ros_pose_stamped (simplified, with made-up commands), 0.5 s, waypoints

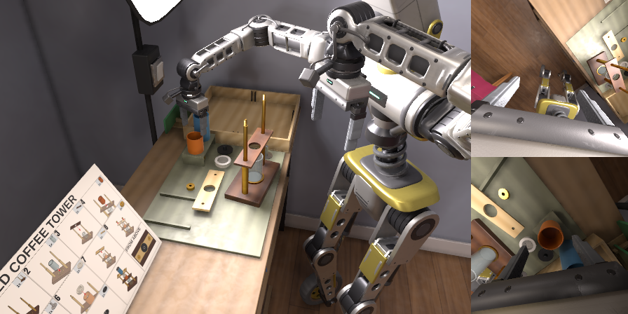R 452 -427 955, 0 0 -100, 43 -91 0, 84. L 312 138 1248, 0 0 -100, 0 -100 0, 110. Base. Camera 727 667 1664, -29 -74 -60, -93 37 -1
right_pose: {position: {x: 0.4523, y: -0.4273, z: 0.9547}, orientation: {x: -0.976, y: -0.218, z: 0.001, w: 0.001}}
right_gripper: {position: 0.0842}
left_pose: {position: {x: 0.3123, y: 0.1375, z: 1.2477}, orientation: {x: 1.000, y: 0.000, z: 0.000, w: 0.000}}
left_gripper: {position: 0.1100}
base: {forward: 0.0000, left: 0.0000, turn_left: 0.000}

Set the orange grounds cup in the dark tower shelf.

right_pose: {position: {x: 0.4524, y: -0.4299, z: 0.9041}, orientation: {x: -0.976, y: -0.218, z: 0.006, w: 0.001}}
left_pose: {position: {x: 0.3123, y: 0.1378, z: 1.2473}, orientation: {x: 1.000, y: 0.000, z: 0.000, w: 0.000}}
base: {forward: 0.0000, left: 0.0001, turn_left: 0.000}
